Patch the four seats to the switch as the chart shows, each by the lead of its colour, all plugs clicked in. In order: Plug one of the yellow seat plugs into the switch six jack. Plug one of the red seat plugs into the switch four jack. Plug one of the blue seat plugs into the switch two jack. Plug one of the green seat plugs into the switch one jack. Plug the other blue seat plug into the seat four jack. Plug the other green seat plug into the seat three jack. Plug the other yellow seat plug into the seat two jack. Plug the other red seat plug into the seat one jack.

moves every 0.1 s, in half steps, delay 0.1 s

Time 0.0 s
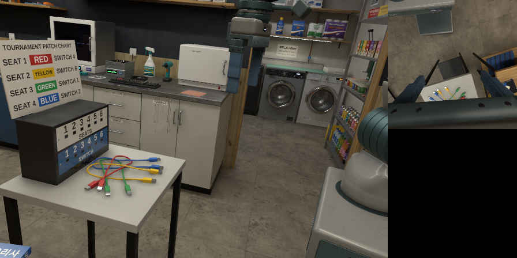C520 R529533390501600500450500413110e615456394

hold
B504500500
B514500500
B528500500
B541500500
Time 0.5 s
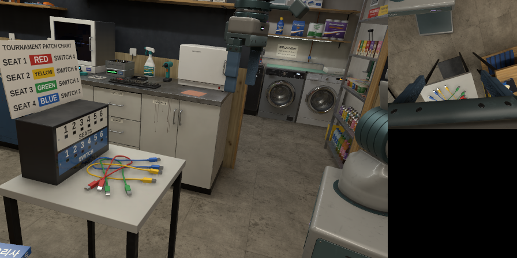C520 R526532392500600500450500413110e614456395

B553500500
B561500500
B565500500
B566500500
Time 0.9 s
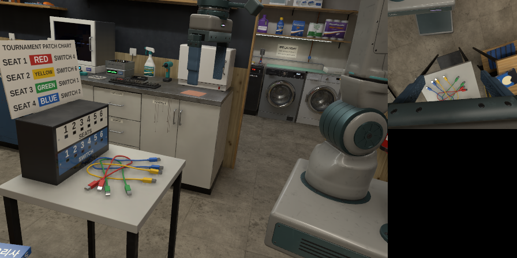C520 R507533403501600500450500413110e597456405

B564500500
B558500500
B548500500
B536500500
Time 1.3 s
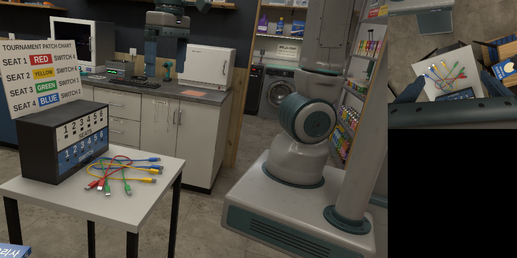C520 R485533416501600500450500413110e574456418

B522500500
hold
hold
hold
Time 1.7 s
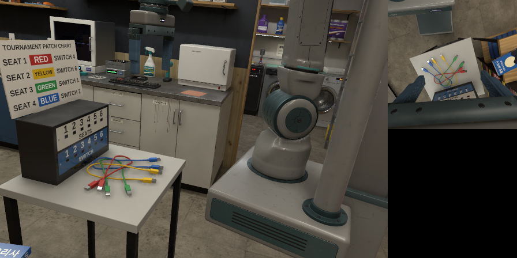C520 R478533420501600500450500413110e565456423

hold
hold
hold
R499512506498498497486
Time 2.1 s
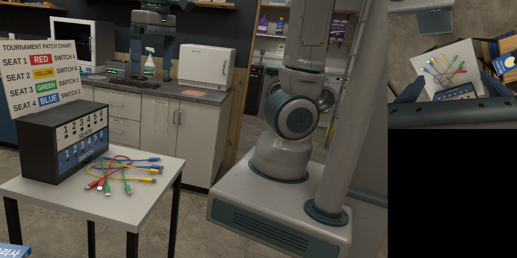C520 R479533419501600500450500413110e565456423

R497526512497494492473
R496550524495490486500
R493572533492484483486
R491594545490480477500
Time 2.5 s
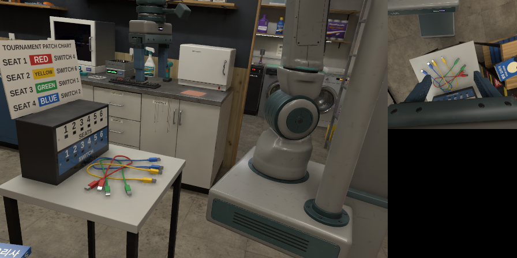C520 R478540422507600497455501411070e561456423

R489606551489478473487
R489614554488476471500
R489614554490476470486
R490614553491476469500
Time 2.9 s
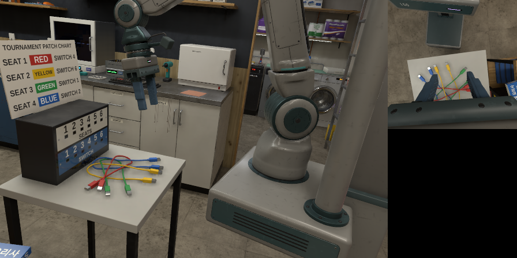C520 R476561433527596492470500405043e540460425

R490614553494476469487
R490614553494476469500
R490614553495476471497
R494610550496478472500
